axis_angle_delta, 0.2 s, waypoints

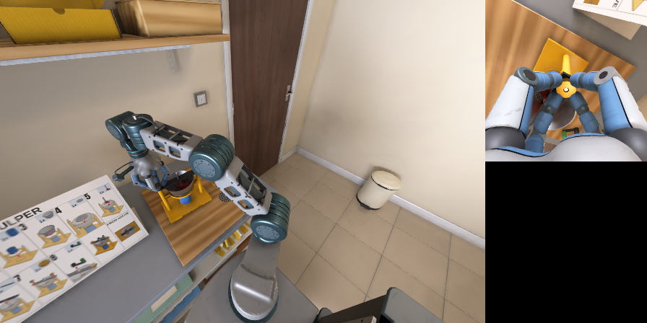R 549 55 205, 0 0 -100, 94 -34 0, 23, tips 0 -21 157, 21 0 157, 0 21 157, -21 0 157. Base. Camera 1 104 703, 54 -52 -66, -70 -72 0

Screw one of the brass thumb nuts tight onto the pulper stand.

position: -0.1 0.1 0.1; rotation: 0.00 0.00 -1.00 11.0; gripper: 0.8; thumb: 0.0 0.9 -0.4; index: -1.1 0.0 -0.5; middle: 0.0 -1.2 -0.5; ring: 1.2 0.0 -0.5
base: 0.0 0.0 0.0
